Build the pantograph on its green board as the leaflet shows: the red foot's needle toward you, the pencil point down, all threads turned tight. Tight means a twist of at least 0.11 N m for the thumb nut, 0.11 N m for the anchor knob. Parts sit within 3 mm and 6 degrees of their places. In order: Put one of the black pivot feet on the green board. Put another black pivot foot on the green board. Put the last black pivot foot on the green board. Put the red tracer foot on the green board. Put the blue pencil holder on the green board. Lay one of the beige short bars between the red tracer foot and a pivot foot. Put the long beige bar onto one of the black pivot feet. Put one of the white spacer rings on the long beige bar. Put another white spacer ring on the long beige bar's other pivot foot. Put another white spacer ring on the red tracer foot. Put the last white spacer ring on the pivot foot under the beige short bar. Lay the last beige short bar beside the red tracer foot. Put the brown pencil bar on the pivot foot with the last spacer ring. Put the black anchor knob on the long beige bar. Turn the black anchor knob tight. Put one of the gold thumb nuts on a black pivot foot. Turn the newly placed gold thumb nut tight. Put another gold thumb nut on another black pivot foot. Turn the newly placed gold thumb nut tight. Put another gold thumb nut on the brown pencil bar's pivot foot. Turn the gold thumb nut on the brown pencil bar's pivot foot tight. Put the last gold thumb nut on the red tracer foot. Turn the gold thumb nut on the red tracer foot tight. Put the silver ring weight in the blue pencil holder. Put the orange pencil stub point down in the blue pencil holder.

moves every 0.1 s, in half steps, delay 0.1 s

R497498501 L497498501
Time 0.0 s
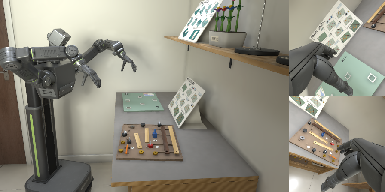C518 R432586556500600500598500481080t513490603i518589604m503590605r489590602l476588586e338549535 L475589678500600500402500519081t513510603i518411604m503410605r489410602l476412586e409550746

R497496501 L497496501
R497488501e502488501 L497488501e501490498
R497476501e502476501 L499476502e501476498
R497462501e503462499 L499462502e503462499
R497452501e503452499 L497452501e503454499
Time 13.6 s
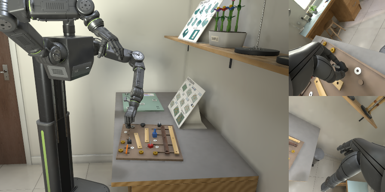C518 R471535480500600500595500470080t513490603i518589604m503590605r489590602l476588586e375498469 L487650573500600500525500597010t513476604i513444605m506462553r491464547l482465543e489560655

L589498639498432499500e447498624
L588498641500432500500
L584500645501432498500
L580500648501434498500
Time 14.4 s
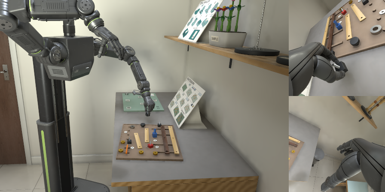C518 R471535481500600500595500470080t513490603i518589604m503590605r489590602l476588586e375498469 L515650621500600499450501587010t513476604i513444605m506462553r491464547l482465543e471557686

L550500658501442498500
L547498660501442498500e464484532
L540498663501444498500e471484525
L535498665501446498500e474490520
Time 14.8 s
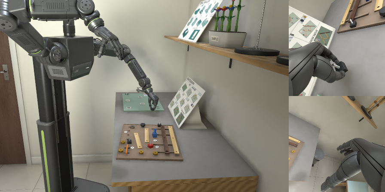C518 R471535481500600500595500470080t513490603i518589604m503590605r489590602l476588586e375498469 L524651649501600499422501563010t513476604i513444605m506462553r491464547l482465543e462555694

L527500665501448498500e469504521
L522500667501448498500
L515500667503450499500
L509500668501450498500
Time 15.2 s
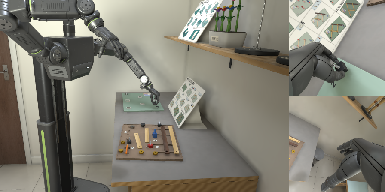C518 R471535481500600500595500470080t513490603i518589604m503590605r489590602l476588586e375498469 L529650679502600499406502534010t513476604i513444605m506462553r491464547l482465543e456554698

L505502668500452500500
L500502668501454498500
L497506657501456498500t502489497
L496524623501466498500
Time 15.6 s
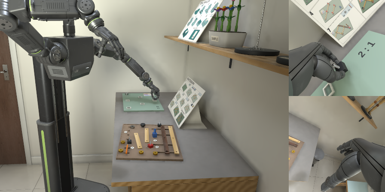C518 R471535481500600500595500470080t513490603i518589604m503590605r489590602l476588586e375498469 L530650709502600500400502504010t513476604i513444605m506462553r491464547l482465543e452558699

L496544581501476498500e511584462
L494542538502488501500e508570467
L492528514502494501500e502540480
Le502512492
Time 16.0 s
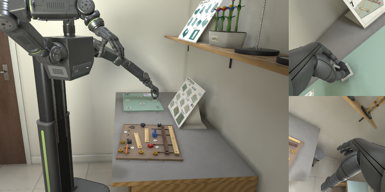C518 R471535481500600500595500470080t513490603i518589604m503590605r489590602l476588586e375498469 L530656727502600500401502487010t513476604i513444605m506462553r491464547l482465543e454571694

hold
hold
hold
hold
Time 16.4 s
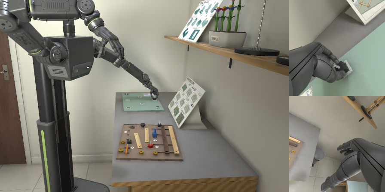C518 R471535481500600500595500470080t513490603i518589604m503590605r489590602l476588586e375498469 L530657727502600501401502486010t513476604i513444605m506462553r491464547l482465543e454571694

hold
L498498496
L497498493
hold
hold
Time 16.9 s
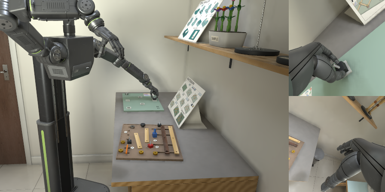C518 R471535481500600500595500470080t513490603i518589604m503590605r489590602l476588586e375498469 L530657726502600501401502486010t513476604i513444605m506462553r491464547l482465543e454571694

hold
L497496501
L500496504500502500500
L499496509501504498500
L500498512
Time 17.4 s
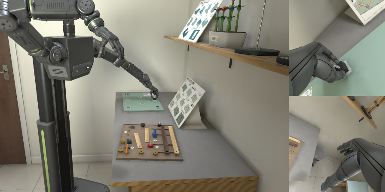C518 R471535481500600500595500470080t513490603i518589604m503590605r489590602l476588586e375498469 L530657727502600501401502488010t513476604i513444605m506462553r491464547l482465543e454571694

L500500512503504499500
L498504508
L498508503
L497510501
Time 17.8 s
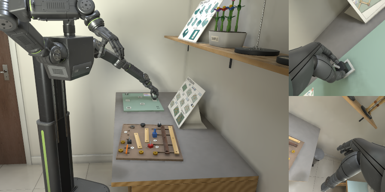C518 R471535481500600500595500470080t513490603i518589604m503590605r489590602l476588586e375498469 L530657729502600502401502489010t513476604i513444605m506462553r491464547l482465543e455573692

L498510499
hold
L500498500
L500498500
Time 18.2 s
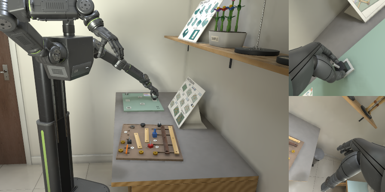C518 R471535480500600500595500470080t513490603i518589604m503590605r489590602l476588586e375498469 L530658729503600502401503489010t514476604i513444605m506462553r491464547l482465543e456576690

hold
L497500501
hold
hold
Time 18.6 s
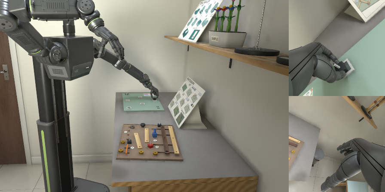C518 R471535481500600500595500470080t513490603i518589604m503590605r489590602l476588586e375498469 L530658729502600502401503489010t514476604i513445605m506462553r491464547l482465543e456575690

L497494498
L497488498
L498488499
L497490501
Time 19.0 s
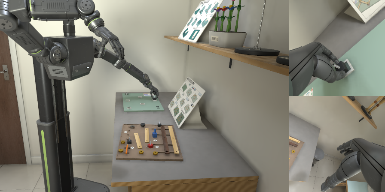C518 R471535481500600500595500470080t513490603i518589604m503590605r489590602l476588586e375498469 L530657729502600502401502489010t514476604i513445605m506462553r491464547l482465543e455573692

hold
hold
hold
L498498499
L500502500498500499500
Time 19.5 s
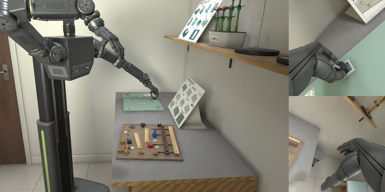C518 R471535481500600500595500470080t513490603i518589604m503590605r489590602l476588586e375498469 L530656729502600502401502489010t514476604i513445605m506462553r491464547l482465543e455573693

L500504500497500501500t500489497
L498508499497500501500
L498508499
L498510499
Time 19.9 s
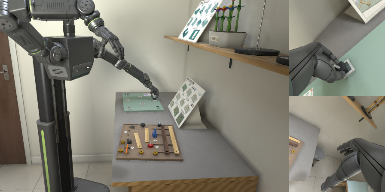C518 R471535481500600500595500470080t513490603i518589604m503590605r489590602l476588586e375498469 L530658729502600500401502489010t513476604i513445605m506462553r491464547l482465543e456575690

L498510499
L498498499
hold
hold
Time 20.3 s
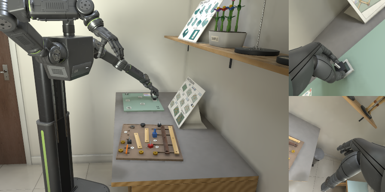C518 R471535480500600500595500470080t513490603i518589604m503590605r489590602l476588586e375498469 L530658729502600501401502489010t513476604i513445605m506462553r491464547l482465543e457576689

hold
hold
hold
hold
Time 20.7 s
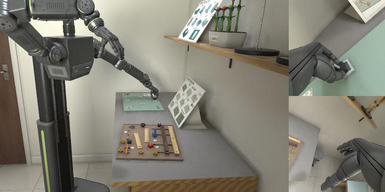C518 R471535481500600500595500470080t513490603i518589604m503590605r489590602l476588586e375498469 L530658729502600500401502489010t513476604i513445605m506462553r491464547l482465543e457576689

L497494501
L497488501
L497488501
L497490498
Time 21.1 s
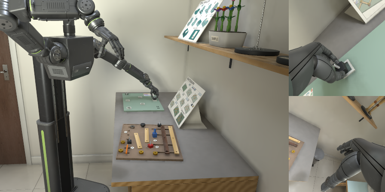C518 R471535481500600500595500470080t513490603i518589604m503590605r489590602l476588586e375498469 L530657729502600500401502489010t513477604i513445605m506462553r491464547l482465543e456574691

hold
hold
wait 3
L497498501
hold
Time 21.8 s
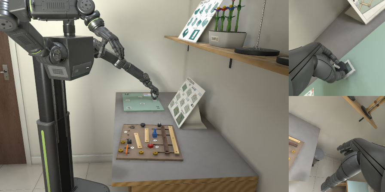C518 R471535481500600500595500470080t513490603i518589604m503590605r489590602l476588586e375498469 L530656729502600500401502489010t513477604i513445605m506462553r491464547l482465543e455574692

hold
hold
L498498499
L498502499498496499500
L498506496
